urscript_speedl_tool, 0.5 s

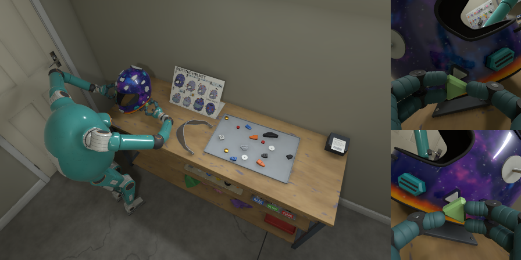R -430 1306 1282, -73 -11 67, 62 -51 59, 21, tips 0 -21 129, 12 17 131, -12 17 131. L -698 1297 1428, 96 -3 -29, -23 51 -83, 21, tips 0 20 130, 12 -18 131, -12 -18 130. Base. Camera 2211, -4 79 62, 100 5 0

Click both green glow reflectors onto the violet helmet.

speedl(in_tool([0.000, -0.003, 0.010, 0.01, -0.02, 0.01]), a=5) # right
rq_move(243) # right
set_thumb([0.000, 0.000, 0.000]) # right
set_index([0.000, 0.002, 0.004]) # right
set_middle([0.000, 0.000, 0.000]) # right
speedl(in_tool([0.000, 0.007, 0.010, 0.00, -0.05, -0.01]), a=5) # left
rq_move(242) # left
set_thumb([0.000, 0.000, 0.000]) # left
set_index([0.000, 0.000, 0.000]) # left
set_middle([0.000, 0.000, 0.000]) # left
set_base([0.000, 0.000, 0.000])
